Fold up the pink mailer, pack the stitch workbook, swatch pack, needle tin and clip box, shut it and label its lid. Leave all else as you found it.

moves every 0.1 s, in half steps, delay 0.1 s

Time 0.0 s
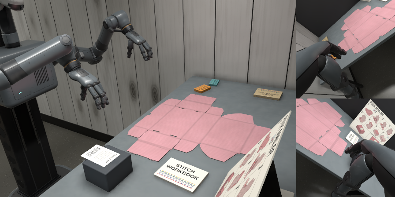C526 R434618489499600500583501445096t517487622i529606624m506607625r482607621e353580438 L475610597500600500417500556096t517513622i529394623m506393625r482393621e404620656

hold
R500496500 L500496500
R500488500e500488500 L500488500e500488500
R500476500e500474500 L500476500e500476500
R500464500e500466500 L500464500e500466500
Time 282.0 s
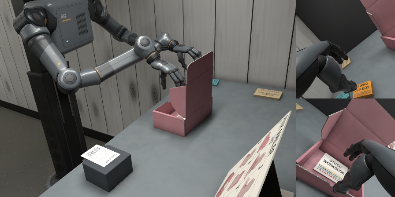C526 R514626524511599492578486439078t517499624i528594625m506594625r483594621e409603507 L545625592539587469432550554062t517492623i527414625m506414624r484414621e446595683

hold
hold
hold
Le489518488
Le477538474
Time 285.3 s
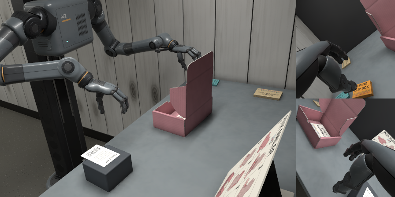C526 R454623476514599499598486488078t517499624i528594625m506594625r483594621e334575478 L544625592540586469432550553062t517492623i527414625m506414624r484414621e434612664

hold
hold
B505500498
B515500494
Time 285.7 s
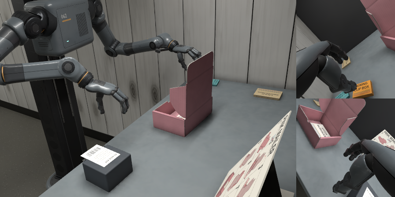C526 R455623476514599499598486487078t517499624i528594625m506594625r483594621e335575478 L545625591540586469432550553062t517492623i527414625m506414624r484414621e435612664

B528500488
B539499483
B549499479
L503502495 B556499477
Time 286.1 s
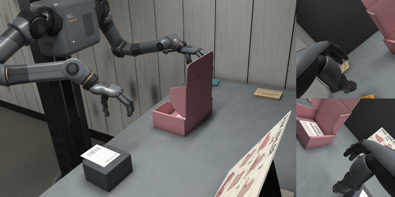C526 R463623465514599498598486483078t517499624i528594625m506594625r483594621e344575473 L559625576538586467435550557062t517492623i527414625m506414624r484414621e453612654

B561499477
B564498474
B563498474
R498500499 B560499476
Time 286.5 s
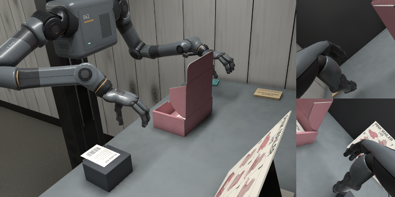C526 R478623446513599497596486475078t517499624i528594625m506594625r483594621e359575463 L582625549535586464439550562062t517492623i527414625m506414624r484414621e482612635

B554499480
B546499481
R498498503 L497498505500500500500 B536499484
R498498503498500499500 B524500491
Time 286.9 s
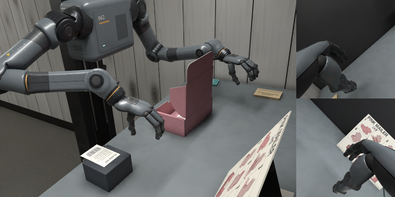C526 R487623431513599496594487470078t517499624i528594625m506594625r483594621e369575455 L597626528533587463443550565062t517492623i527414625m506414624r484414621e502612620

B512500497
hold
hold
hold
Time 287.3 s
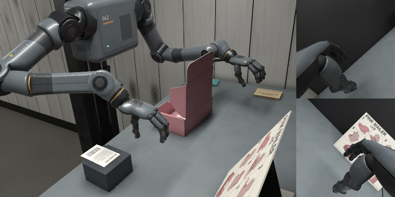C526 R489623429513599496594486469078t517499624i528594625m506594625r483594621e371575454 L599625526533587462443550565062t517492623i527414625m506414624r484414621e505612618

L501500498
hold
hold
hold
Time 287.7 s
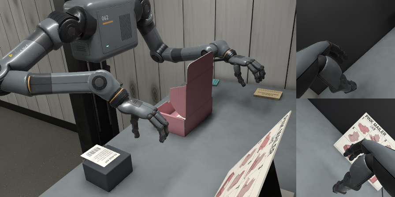C526 R489623429513599496594486469078t517499624i528594625m506594625r483594621e371575454 L599626525533587462443550566062t517492623i527414625m506414624r484414621e505612618

L503496507500496500500t500501500i500499500
L506496512500488503500t500506500i501494500m500494500r499494500
L511492520501480506500t500511500i501490500m500490500r499490500
L517488529501474508500i501491500
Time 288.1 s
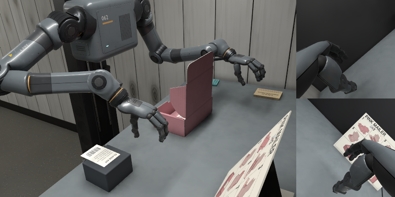C526 R489623429513599496594486469078t517499624i528594625m506594625r483594621e371575454 L601624528534587465437548561072t517497624i528409625m506409624r483409621e503614615

L519486535503468510500
L521486537503466510500
L522484538503464510500
L521486537503464510500
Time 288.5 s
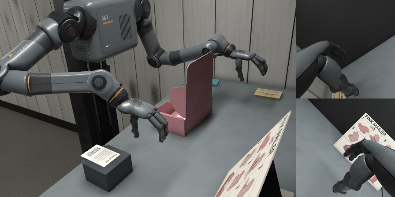C526 R489623429513599496594486469078t517499624i528594625m506594625r483594621e371575454 L605622535535590474423543546083t517503623i528404625m506404624r483404621e500616609

L521486537503464510500
L521486539503464510500
L522484538503464510500e517498475
L522484538503464510500e525494481
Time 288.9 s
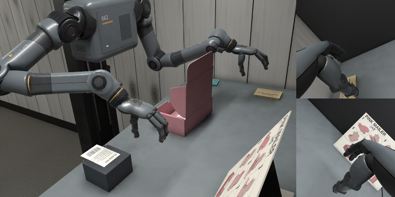C526 R489623429513599496594486469078t517499624i528594625m506594625r483594621e371575454 L610618545533593486409535521083t517504623i528404625m506404624r483404621e502617599

L522482538504464508500e531492487
L522484538504466508500t500501500i500499500m500498500r500498500e531492483
L524484536503466510500e532490476
L525488534500464510500t500502500i500498500m500497500r500497500
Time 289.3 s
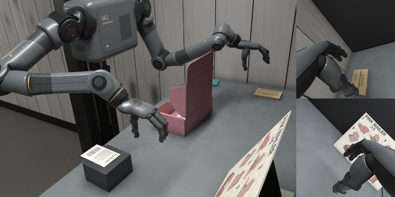C526 R489623429513599496594486469078t517499624i528594625m506594625r483594621e371575454 L615615554529596496404528496085t517504623i528403625m506402624r483403621e508616595

L524498529499464509500t500507499i501495500m500493500r499493500
L524510522497466508500t500508498i501493499m500491500r499491500
L525522510495466507500i501493498
L525532503495466507500t500503499e528486481
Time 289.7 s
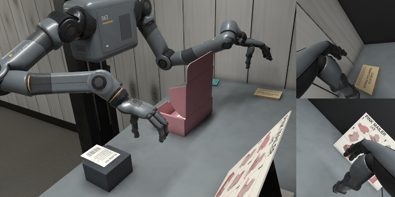C526 R489623429513599496594486469078t517499624i528594625m506594625r483594621e371575454 L620617559523597500407522470096t517512622i529397624m506394624r482394621e514613588

L527538500495464507500i500497499e534482490
L528538502494464505500e533482484
L528540502493466507500
L526540501494466505500
